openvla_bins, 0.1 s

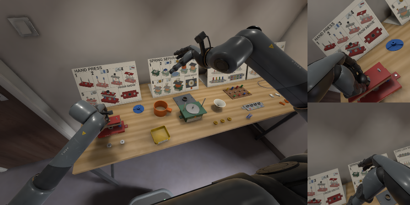R 94 -174 490, -70 21 68, 31 -77 56, 96, tips 17 -13 122, 29 106 123, 6 107 125, -18 107 121. L -275 88 636, 1 68 74, 27 71 -65, 22, tips 17 -25 123, 25 -66 125, 6 -61 125, -13 -40 60. Base. Head -14 47. Camera 656, 0 -68 -73

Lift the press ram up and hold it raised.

128 128 128 128 128 128 255 128 128 128 128 128 128 128 128 128 128 128 128 128 126 126 128 128 128 18 128 128 128 128 128 128 128 128 128 128 128 127 128 128 128 128 128
